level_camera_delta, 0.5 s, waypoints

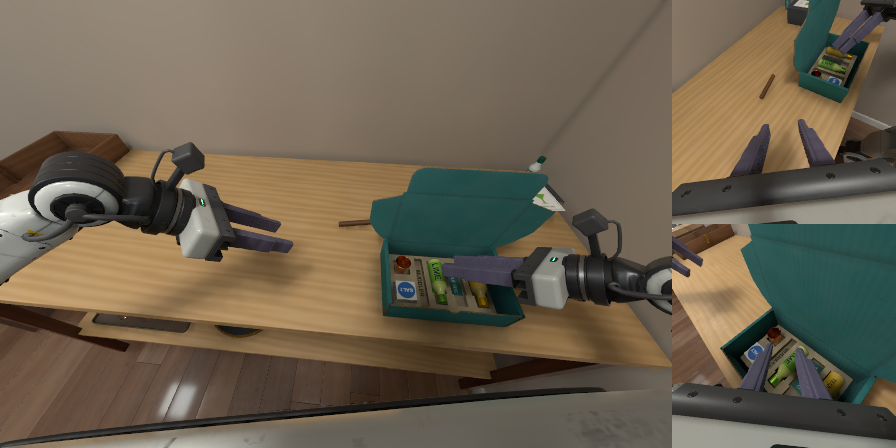R 245 409 231, -57 67 48, 78 28 55, 40. L -111 347 262, 59 74 33, 53 -5 -85, 49. Base. Head -4 50. Camera 508, 0 77 64, 100 0 0

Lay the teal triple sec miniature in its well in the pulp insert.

R596437424442523520500 L500500500500500500500 B500500500
